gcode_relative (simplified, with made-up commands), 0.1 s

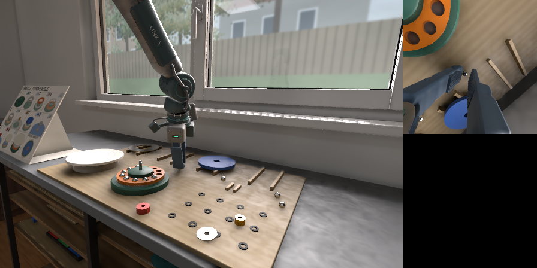R 606 -154 35, 29 8 -96, 92 25 30, 16. Camera 14 -411 251, 94 30 -19, 31 -95 3

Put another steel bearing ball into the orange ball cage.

G91 G1 X0.3 Y0.0 Z-4.4
